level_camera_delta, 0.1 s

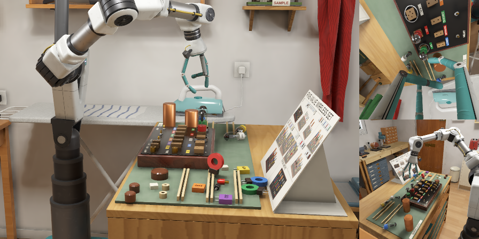R 93 299 1784, 21 95 22, -57 -6 82, 67, tips 0 53 155, 29 17 200, -28 17 200. Base. Camera 527, 0 23 97, 100 -1 0

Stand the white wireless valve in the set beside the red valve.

R562498512496461482501t500500500i500500500m500500500 B500500500
